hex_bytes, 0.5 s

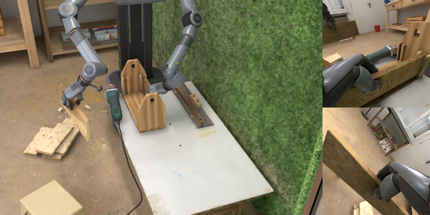R -412 1159 1586, -15 96 22, -85 -1 -53, 10, tips 16 31 123, 24 57 125, 6 58 124, -14 58 121. L -29 1289 1876, -13 88 46, 97 2 23, 10, tips 16 -31 124, 25 -58 124, 6 -57 123, -13 -56 121. Base. Camera 1711, 1 59 81, 100 -1 0

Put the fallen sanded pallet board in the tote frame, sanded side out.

800800800800800800FFF8008008008008008008008008008008008007E98058408007F87FCFFF7ED8CF86E80779F82E8007B383380D7F3808800800800
